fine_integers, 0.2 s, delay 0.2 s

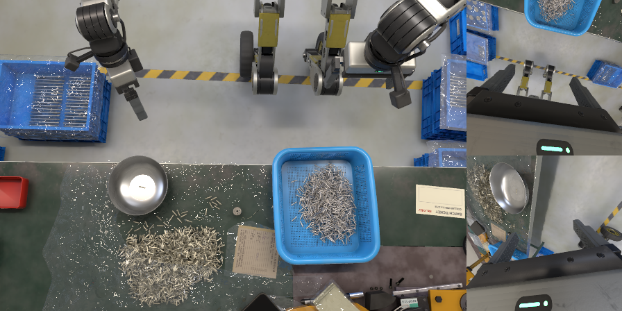R 420 -463 168, 38 14 -92, -82 -42 -40, 110. L 431 13 303, 0 0 -100, 0 -100 0, 110. Camera 725 -230 1022, -20 0 -98, -1 100 0
42004,-46257,16755,-23783,14717,-3635,11000,43064,1267,30290,31415,5,27,11000

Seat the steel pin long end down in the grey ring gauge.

49635,-41779,13683,-23157,16371,-2723,11000,43076,1309,30284,31414,12,11,11000
